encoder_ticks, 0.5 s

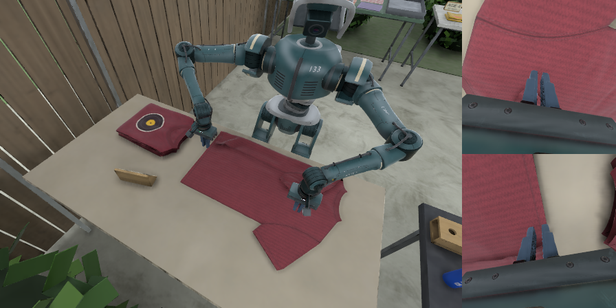R joints 95 64 -116 114 -97 69 -129, 394 -294 871, 0 1 -100, 0 -100 -1, 12. L joints 84 40 -101 89 84 -74 50, 504 204 866, 2 0 -100, 0 -100 0, 7. Torso joints 410. Base. Camera 978 138 1661, -57 -29 -77, -47 88 2
3123,2775,728,3342,945,2833,577,12,2999,2502,901,3058,3007,1203,2619,7,410,0,0,2048

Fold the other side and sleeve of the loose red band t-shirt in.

3113,2662,748,3180,1013,2827,515,39,2995,2445,916,2941,2961,1251,2576,39,412,0,0,2048
